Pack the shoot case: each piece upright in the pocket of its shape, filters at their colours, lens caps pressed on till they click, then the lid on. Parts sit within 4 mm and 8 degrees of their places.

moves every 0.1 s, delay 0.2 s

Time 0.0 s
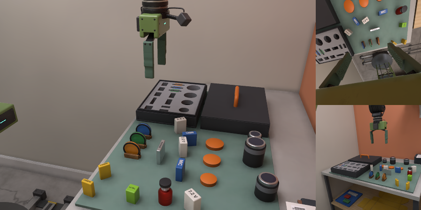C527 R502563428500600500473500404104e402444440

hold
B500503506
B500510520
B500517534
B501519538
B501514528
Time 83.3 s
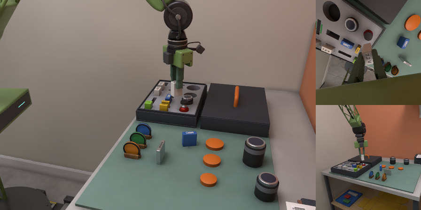C527 R519595477500600500555500417021e431457479

R493499551501483500500
R493500550500482500500
R493501551500482501500
R494502551500483501500
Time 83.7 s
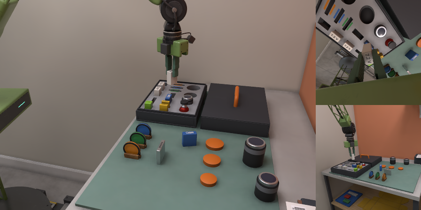C527 R516594499501600500575499434021e428455491

R494504551501483500500
R493507551501483500500
R493511549500483500500
R495519542500486500500
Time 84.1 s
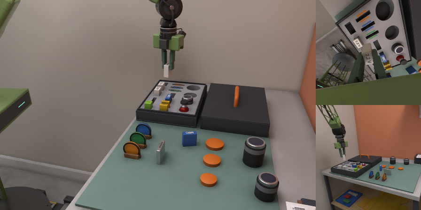C527 R513596521500600500590500456021e428456503

R496524533500489500500
R498524520501493500500
R499519509501497500500
R500512502
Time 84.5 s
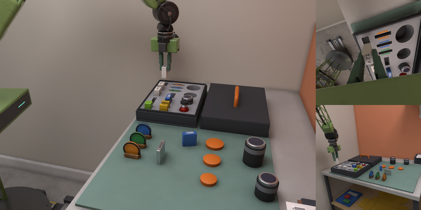C527 R511606536500600500596500472021e432461513

R499508501
hold
hold
hold
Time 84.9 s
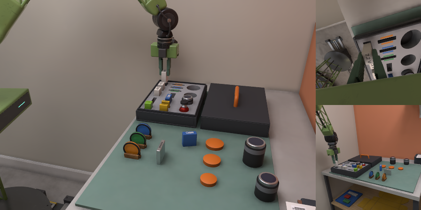C527 R510609536500600500596500472021e434463514

R500503500
R500507500500499500500
R500508500
R500507500
R500507500
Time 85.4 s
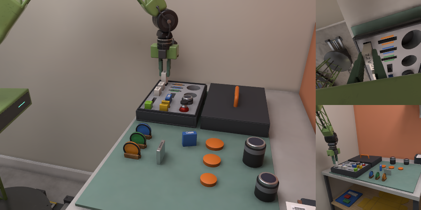C527 R510611536500600500596500473021e435464514

R500508500
R500509500
R500510500
R500510500
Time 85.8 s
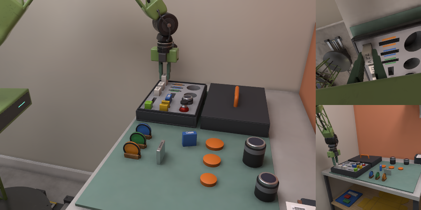C527 R510615536500600500596500473021e437466514

R500507500
R500503500
R500501500
hold
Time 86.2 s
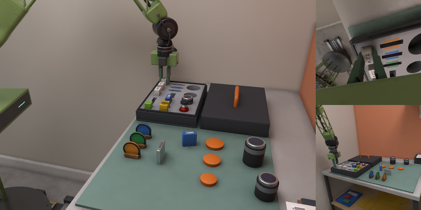C527 R510618536500600500596500473021e438467515

hold
R500500500500500500510
R500500500500500500508
hold
hold
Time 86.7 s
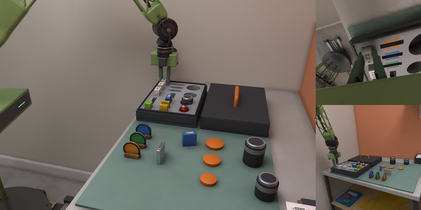C527 R510618536500600500596500473027e438467515

R500494500
R500484500
R500475492
R499470478
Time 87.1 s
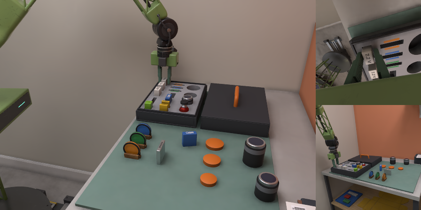C527 R510617536500600500596500473029e437466514

R498473464
R497482454
R498491449
R497495447
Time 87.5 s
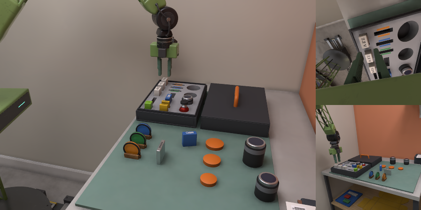C527 R510605525500600501596500473029e431459505

R497497447499500500500
R498499447
R497500447
R497500446
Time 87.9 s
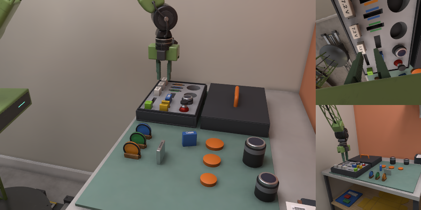C527 R509603502500600500596500473029e429456492

R497500446
R497500447
R497500447
R497501447
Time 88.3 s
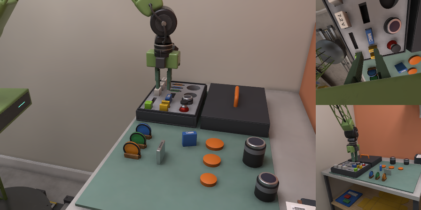C527 R508603479500600500596500473029e429455478

R497501447
R498500447
R498500446
R497501447
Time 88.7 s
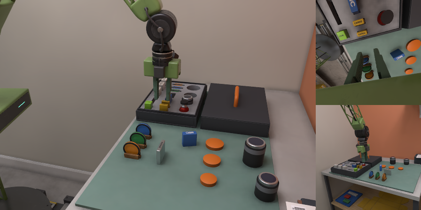C527 R507603456500600500596500473029e428456465

R497504447500500500497
R497507448
R498513451
R498519458
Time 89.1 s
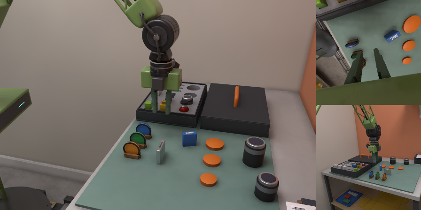C527 R506604432500600501596500473026e429458452

R499522469
R499521482
R499516493
R500510498
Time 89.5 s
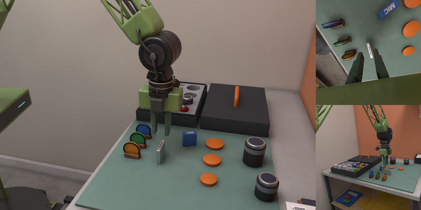C527 R505612416500600501596501473026e433464442

R500505500
hold
hold
hold
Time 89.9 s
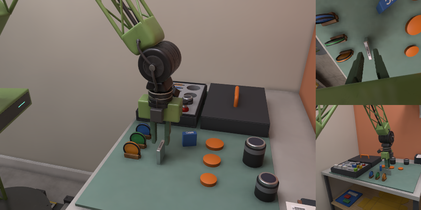C527 R505617415500600500596500473026e434466441

R500505501
R500510502
R500514501
R500514500
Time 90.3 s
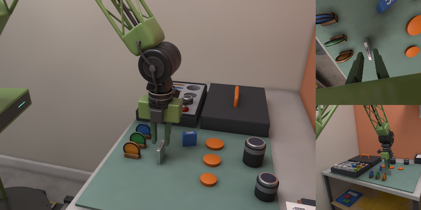C527 R505618415500600500596500473026e435467441

R500512500
R500510500
hold
R500502500
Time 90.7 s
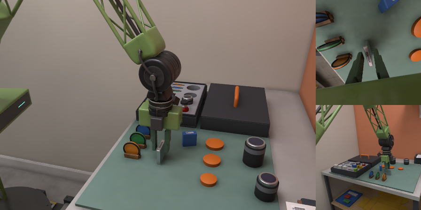C527 R505623416500600500596500473026e438470440

R500500500500500500474
hold
R500500500
hold
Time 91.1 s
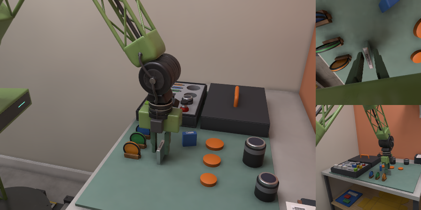C527 R505624416500600500596500473023e439470440

hold
hold
hold
hold
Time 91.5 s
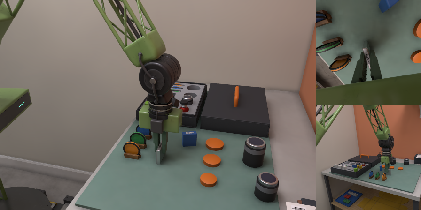C527 R505624416500600500596500473010e438470440

R500490501
R500479503
R499466510
R499460519
R497461533
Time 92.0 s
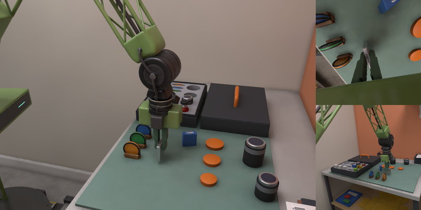C527 R505618417500600500596500473010e434465443

R496469543
R496479551
R496487554
R496494556
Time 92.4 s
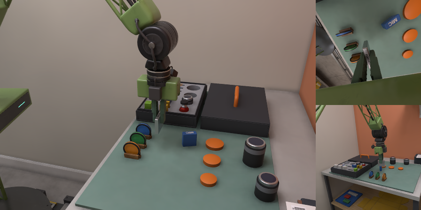C527 R504603432500600500596500473010e426456455

R496498557
R496499557
R496500556
R496503556
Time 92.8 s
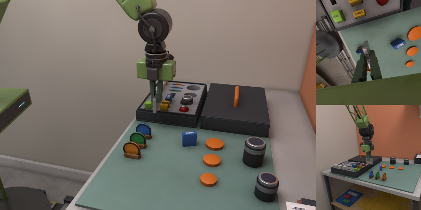C527 R502601456500600500596500473010e424452469

R495505556
R496509553
R496512547
R498517533
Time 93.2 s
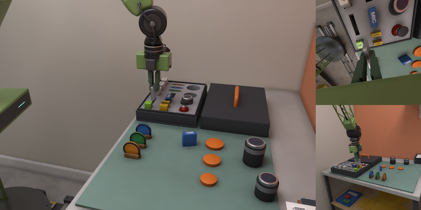C527 R500602481500600500596500473010e424452483

R498517519
R500513508
R500507503
R500503500
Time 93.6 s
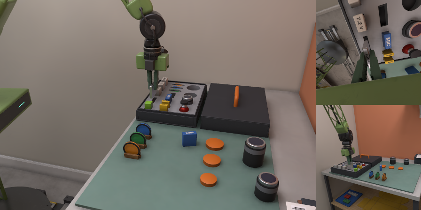C527 R499609493500600500596500473010e428455489

hold
R500500500
hold
R500501500
R499504500
R499506500
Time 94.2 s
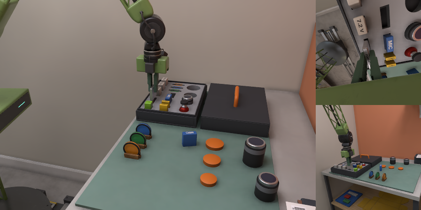C527 R499611494500600500596500473010e429455489

R500507500
R500507500
R500508500
R500508500
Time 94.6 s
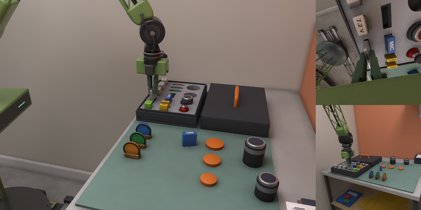C527 R498613493500600500596500473010e431457489

R500508500
R500509500
R500508500
R500507500
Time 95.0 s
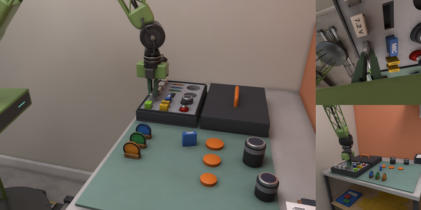C527 R498617493500600500596500473010e433459489

R500504500
hold
hold
R500499500500500499510
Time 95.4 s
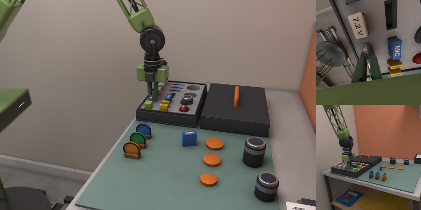C527 R498620493500600500596500473010e435460489

R500500500500500499508
hold
hold
R500497500
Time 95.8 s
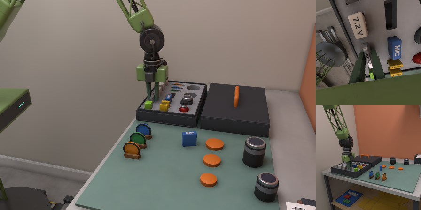C527 R498619493501600500596500473018e434460489

R500485499
R501472497
R508465487500503501500
R516468474500506501505
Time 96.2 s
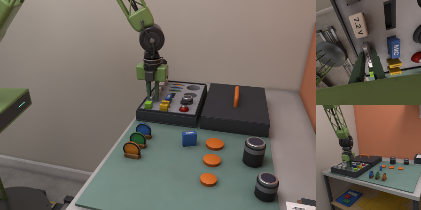C527 R498615493501600500596499473018e430456488

R522478463500507500500
R525486457500508500509
R527494454500509500500
R528497454499509500505
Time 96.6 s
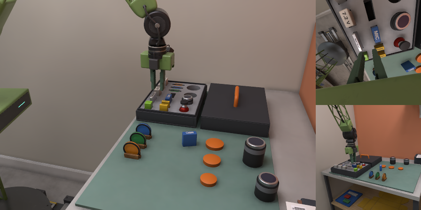C527 R506603481500600500594500465025e428455480

R528499454499509500500
R527500454500509500505
R527501453500509500500
R528500454500509499505
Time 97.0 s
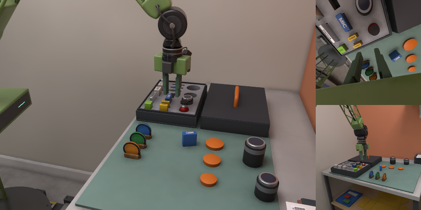C527 R518602461500600500588500453035e435461469

R528500454499509499500
R527500454499509500505
R527501455500509500500
R528501454500509499505
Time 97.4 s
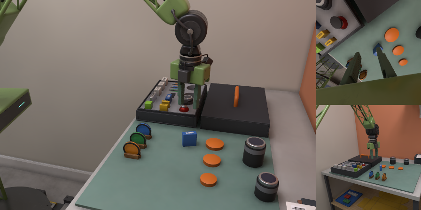C527 R530601441500600500581500441044e442468457

R528500454499509499500
R527500454499509500505
R528501454500509500500
R527501454500509499505
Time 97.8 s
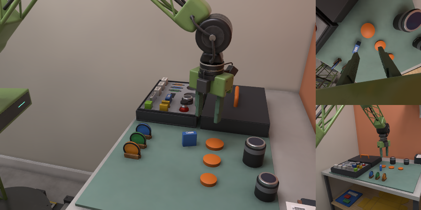C527 R542602421500600500572500431054e449479446

R527501454500509499500
R528501454500508499505
R528505454499509500500
R527508456499509500500
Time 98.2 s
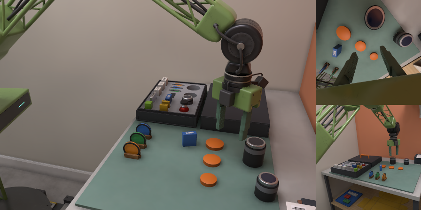C527 R554602401500600501562500422064e456492434

R525513460500508499500
R521518465500506499500
R514520477499504500500
R507519488499502500500
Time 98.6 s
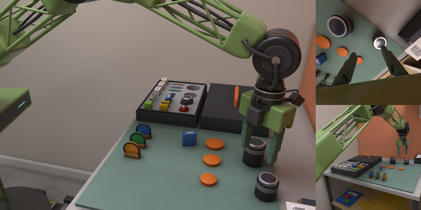C527 R566606383500600501552501414066e465510424

R502512496
R501507499
R500503500
hold
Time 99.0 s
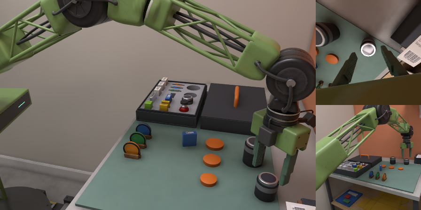C527 R569613378500600500549500413067e467516421

R500500500
hold
R500501501
R500505501
R500509501
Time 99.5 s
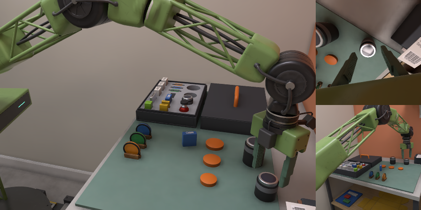C527 R569613378500600500550500413066e467516421

R501514500
R500516500
R500515500
R500511500
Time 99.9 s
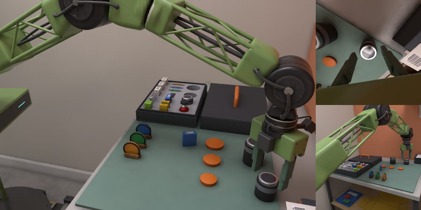C527 R569617378500600500550500413066e468518421

R500506500
hold
hold
R500500500500500500460
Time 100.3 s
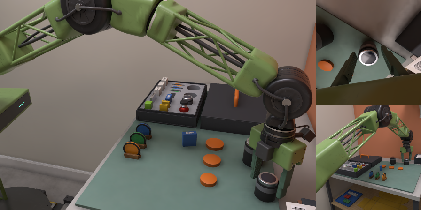C527 R569622378500600500550500413067e469519421

R500500500500500500460
R500500500500500500460
R500500500500500500460
R500500500500500500490
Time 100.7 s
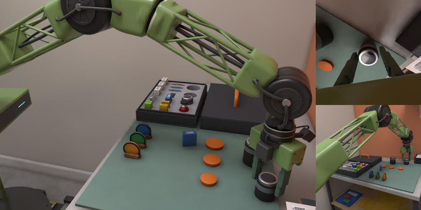C527 R569622378500600500550500413049e468519421

R500500500501500500490
R500500500501500500490
R500500500500500500500
hold
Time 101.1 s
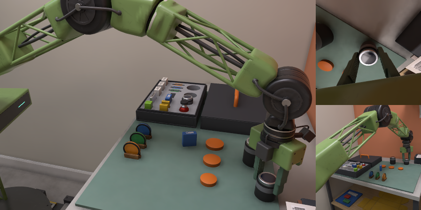C527 R569622378500600500550500413049e468520421

hold
hold
hold
R499491501
R499480502
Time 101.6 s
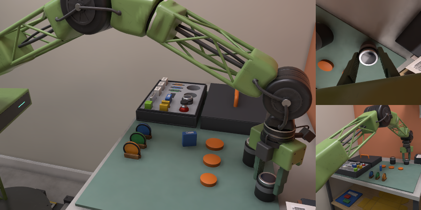C527 R569622378500600500550500413049e468519421

R498466508
R496459516
R493459529
R490465538
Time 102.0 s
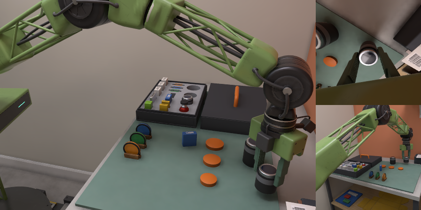C527 R568612381500600500549500413049e465511424

R489477546
R487484550
R487491552
R487495553
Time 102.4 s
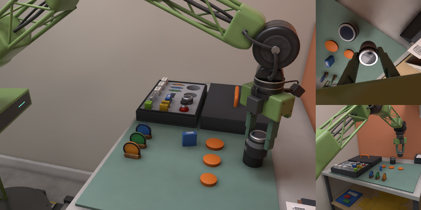C527 R564599398500600500550500413049e460496436

R487498553
R487499553
R487499553
R487499553
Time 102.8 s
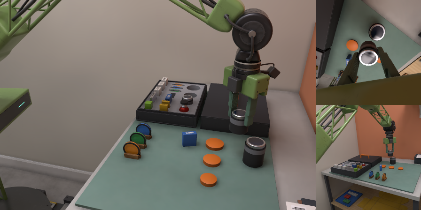C527 R558597421500600500549500413049e455485449

R487499553
R487499553
R487499553
R487499552
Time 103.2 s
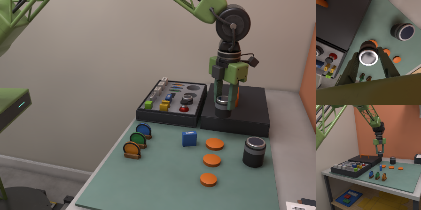C527 R552598444500600500549500413049e451477462

R487499552
R487499553
R486500553
R486501553
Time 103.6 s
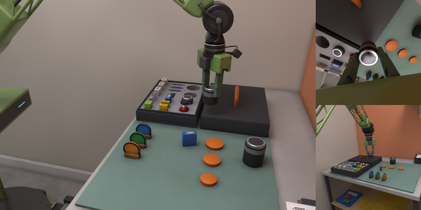C527 R546597467500600500549500413049e448472475

R487502553
R487505552
R489510547
R490514540
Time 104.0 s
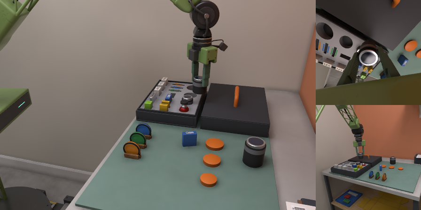C527 R540598490500600500550500413049e445469488

R493517528
R496517515
R498513506
R500507501500501500500
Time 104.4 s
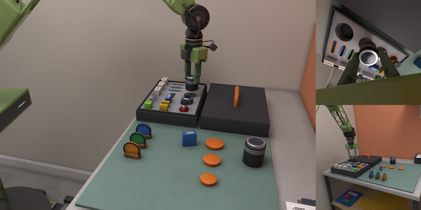C527 R536605505500600500550500413049e446471495

R500502500
hold
hold
hold
